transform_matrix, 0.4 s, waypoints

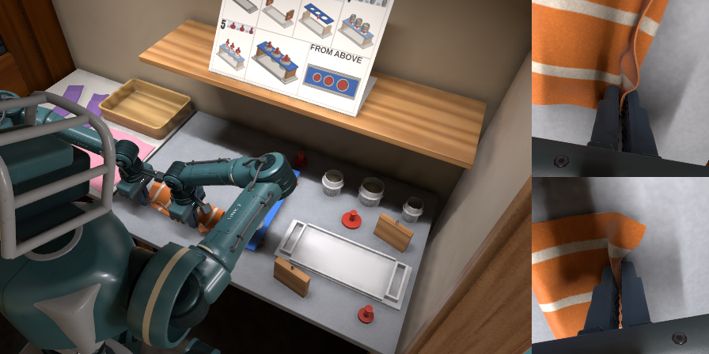R 389 -36 15, 6 -7 -100, -100 8 -6, 5. L 405 143 15, 7 -4 -100, -99 9 -7, 5. Base. Camera -224 -481 1012, 64 23 -73, 37 -93 3
right matrix: -0.081 -0.995 0.055 0.389 -0.994 0.077 -0.071 -0.036 0.066 -0.061 -0.996 0.015; gripper: 0.005
left matrix: -0.095 -0.993 0.065 0.405 -0.995 0.093 -0.036 0.143 0.030 -0.068 -0.997 0.015; gripper: 0.005
base: 0.000 0.000 0.000

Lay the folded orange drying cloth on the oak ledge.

right matrix: -0.082 -0.994 0.072 0.391 -0.994 0.077 -0.072 -0.037 0.066 -0.078 -0.995 0.024; gripper: 0.007
left matrix: -0.096 -0.993 0.070 0.407 -0.995 0.094 -0.037 0.144 0.030 -0.073 -0.997 0.023; gripper: 0.000
